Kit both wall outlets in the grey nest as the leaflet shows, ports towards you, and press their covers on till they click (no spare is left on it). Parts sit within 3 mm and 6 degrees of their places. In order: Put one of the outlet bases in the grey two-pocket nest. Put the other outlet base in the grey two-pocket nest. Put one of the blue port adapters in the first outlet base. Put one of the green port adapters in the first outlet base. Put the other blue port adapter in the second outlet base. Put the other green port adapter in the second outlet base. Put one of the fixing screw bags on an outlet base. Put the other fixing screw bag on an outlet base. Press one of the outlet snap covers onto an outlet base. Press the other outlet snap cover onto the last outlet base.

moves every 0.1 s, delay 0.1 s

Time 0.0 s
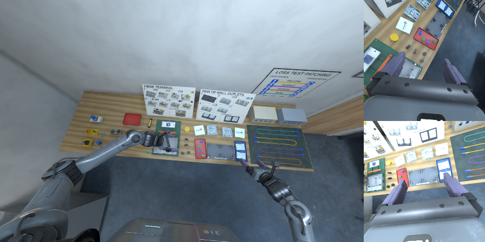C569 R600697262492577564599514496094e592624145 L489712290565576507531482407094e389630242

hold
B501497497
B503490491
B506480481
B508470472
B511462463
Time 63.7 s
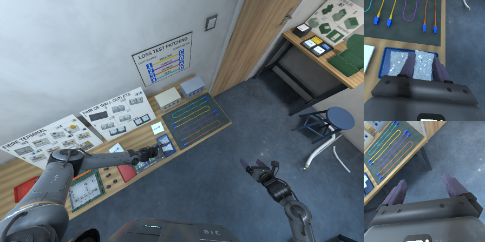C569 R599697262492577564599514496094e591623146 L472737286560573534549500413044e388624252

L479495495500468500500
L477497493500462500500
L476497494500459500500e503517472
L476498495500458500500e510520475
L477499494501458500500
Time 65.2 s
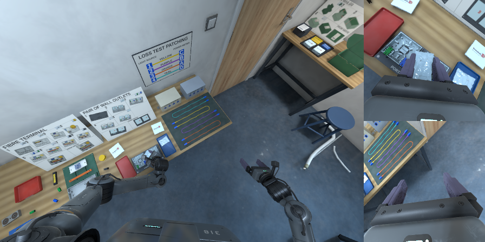C569 R599697263492577564599513496094e591623146 L434735273436573525537500593044e416647231

L478502489500458500500e503500504
L479502489500459500500e501503494
L479503489499460500500e506504491
L479504490499463500500
L480507490500474500500
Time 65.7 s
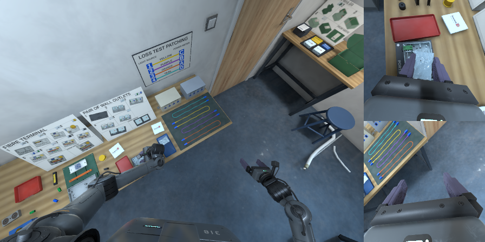C569 R599697263492577564599513496094e591623146 L422737267437573474463501593044e419648229

L482509491500486500500
L488509494
L494507498
L498504500
hold
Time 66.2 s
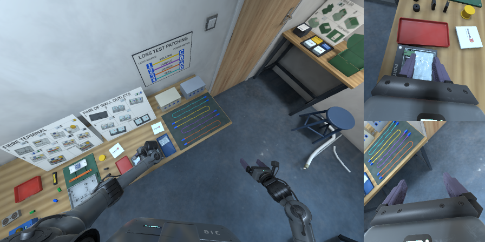C569 R599697262492577564599513496094e591623146 L417741264440573466451501587044e422650226

hold
hold
hold
L501497501500499501500
L501494501
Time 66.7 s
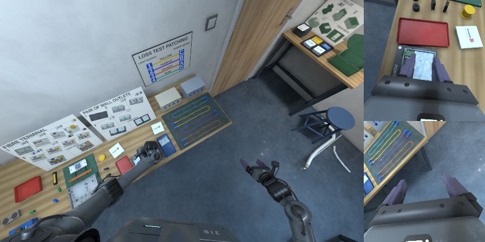C569 R599697262492577564599514496094e591623146 L417740264440572466451501587044e422650226

L501498502501499500500
L502504501
L503504500
hold
hold
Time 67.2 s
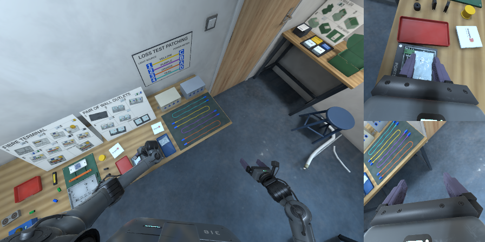C569 R599697262492577564599513496094e591623146 L417740265440573466450500587044e423650227

hold
hold
L500500500500500500512
hold
hold
hold
